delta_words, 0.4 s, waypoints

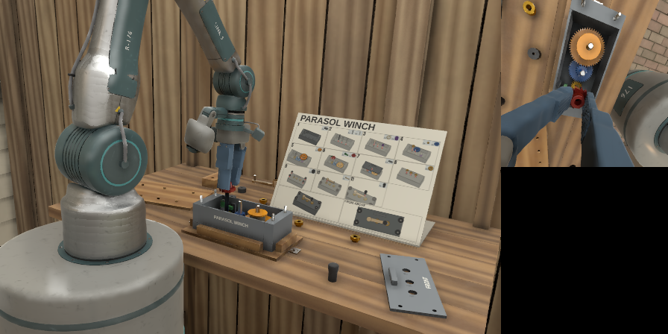R -50 336 1038, -6 99 -10, -52 -12 -85, 21. Base. Camera 465, 1 27 96, 100 -4 0

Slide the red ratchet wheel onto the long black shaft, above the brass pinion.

R down 25 tipaway 1 tipright 1 close 6 B500500500
